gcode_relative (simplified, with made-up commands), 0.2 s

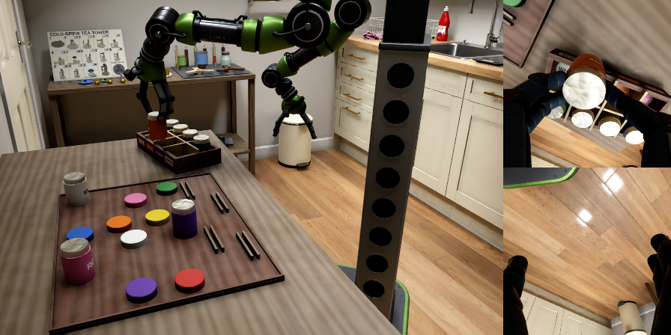R 246 -268 771, -2 -16 -99, 100 -1 -2, 126, tips 0 -75 146, 12 74 147, -12 74 147. L 487 285 977, -5 2 -100, 94 -33 -5, 36, tips 0 25 144, 12 -29 146, -12 -28 146. Base. Camera -155 1281 1308, 32 -86 -39, -94 -35 0

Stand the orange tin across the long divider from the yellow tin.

T1 G91 G1 X-0.1 Y-0.3 Z-0.1
T2 G91 G1 X23.3 Y-46.3 Z-1.0 A0.1 B0.2 C-2.6 S21.7
